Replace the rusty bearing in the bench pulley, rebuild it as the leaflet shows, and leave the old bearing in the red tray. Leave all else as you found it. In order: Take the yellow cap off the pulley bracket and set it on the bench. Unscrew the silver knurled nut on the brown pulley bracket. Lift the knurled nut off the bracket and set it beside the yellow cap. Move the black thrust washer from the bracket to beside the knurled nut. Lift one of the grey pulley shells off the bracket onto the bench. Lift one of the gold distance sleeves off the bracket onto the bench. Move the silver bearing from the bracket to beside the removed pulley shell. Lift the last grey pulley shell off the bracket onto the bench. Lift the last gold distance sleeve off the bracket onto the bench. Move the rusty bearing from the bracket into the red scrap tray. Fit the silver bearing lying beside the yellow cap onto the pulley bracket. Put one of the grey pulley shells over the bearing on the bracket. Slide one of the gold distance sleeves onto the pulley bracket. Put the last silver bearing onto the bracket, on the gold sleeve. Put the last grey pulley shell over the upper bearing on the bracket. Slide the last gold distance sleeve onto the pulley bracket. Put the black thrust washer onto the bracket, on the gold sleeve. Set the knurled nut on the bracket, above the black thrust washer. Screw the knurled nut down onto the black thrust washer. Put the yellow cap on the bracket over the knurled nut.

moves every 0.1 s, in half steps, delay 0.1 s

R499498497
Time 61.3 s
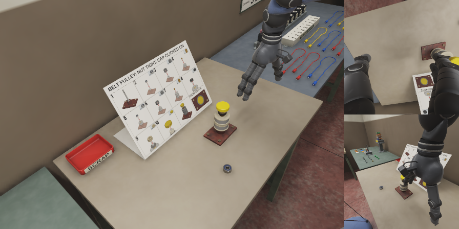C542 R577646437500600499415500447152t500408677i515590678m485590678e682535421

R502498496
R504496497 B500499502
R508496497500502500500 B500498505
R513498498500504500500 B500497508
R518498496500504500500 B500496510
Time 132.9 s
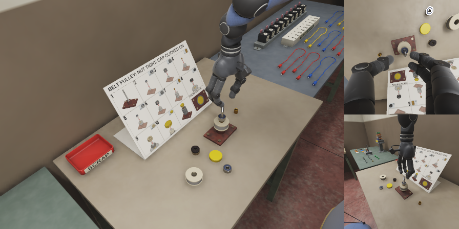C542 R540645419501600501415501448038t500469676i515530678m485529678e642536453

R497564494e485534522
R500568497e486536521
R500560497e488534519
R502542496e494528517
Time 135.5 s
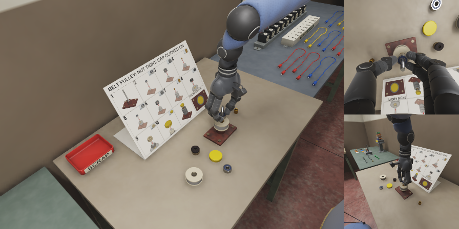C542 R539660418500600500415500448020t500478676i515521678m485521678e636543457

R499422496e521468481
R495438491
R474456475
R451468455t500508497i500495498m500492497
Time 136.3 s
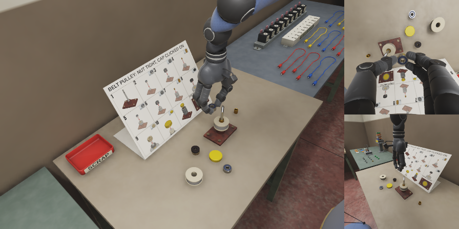C542 R526642406500600500415500448020t500478676i515520677m485520678e623530448

R422534425e395508479
R426546430m500491497e398518479
R430560434i500494498e399530484
R436572442e404540487
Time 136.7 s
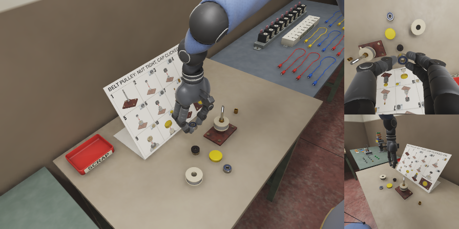C542 R509649391501600500414501448020t500478676i515521678m485521679e600530441

R451586452e414550494
R462598464e423558502
R477598478e439562510
R489590488e457558515
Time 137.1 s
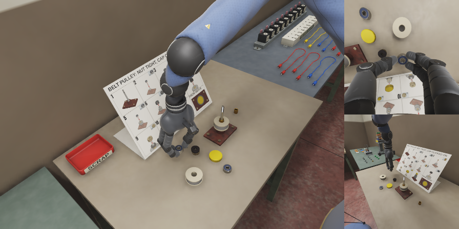C542 R497667381501600500414501448020t500478676i515520678m485520678e580538438

R499562496e477546516
R501536499t500507498i500496499m500493498e489528512
R501516499t500502499i500499499m500498499e497514508
R500506497t500499500i500501500m500501500
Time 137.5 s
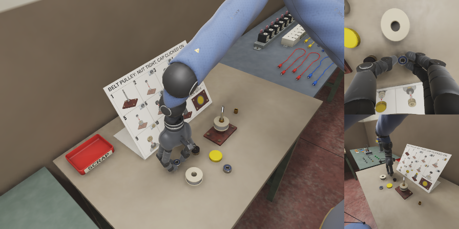C542 R496681380500600500415500448020t500478676i515521678m485520678e573547440

Rt500498500i500502500m500502500
Rt500497500i500503500m500503500
R501498499t500496500i500505500m500504500
Rt500494500i500506500m500507500
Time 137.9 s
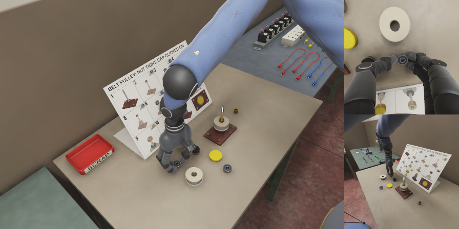C542 R496682380500600500415500448024t500476677i515523678m485523679e572547440

hold
hold
hold
R500478497t500492500i500508500m500507499
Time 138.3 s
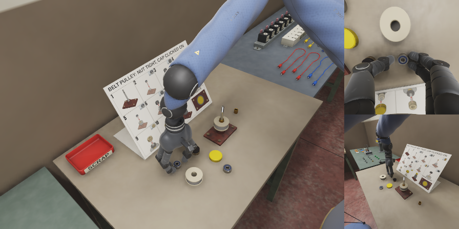C542 R496683380500600500415500448036t500470677i515528678m485529679e573547440

R501454499t500484500i500516500m500515499
R507424502e537462496
R515406508t500491500e551450497
R526398520m500504500e568446501
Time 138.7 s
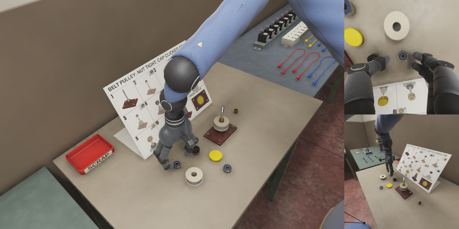C542 R496674381500600500414500448061t500457677i515540678m485541678e577543440

R538404533e579454510
R552414545e591466517
R561426553e598474522
R571440560e601482525
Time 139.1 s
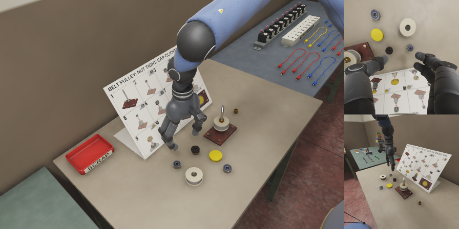C542 R504654387499600500415499448067t500455677i515544678m485544678e594532441

R575450565e603490528
R577462568e605500529
R580474571e605510529
R583488574e603518531
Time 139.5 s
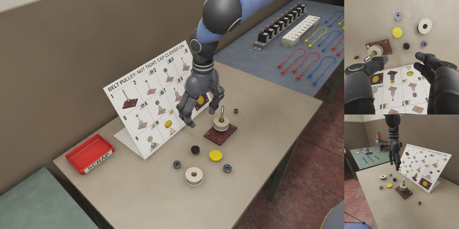C542 R519644401499600500415499448067t500455677i515544678m485544678e616530446

R580498568e596526529
R565510557e575528524
R548524541
R526540523
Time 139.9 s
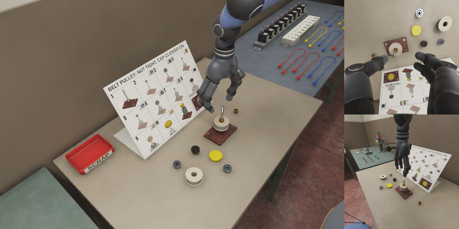C542 R536643415499600499415499448067t500455677i515544678m485544678e637534452

R508554506
R501572499e481532520
R500582497e476536521
R500582497e478542523
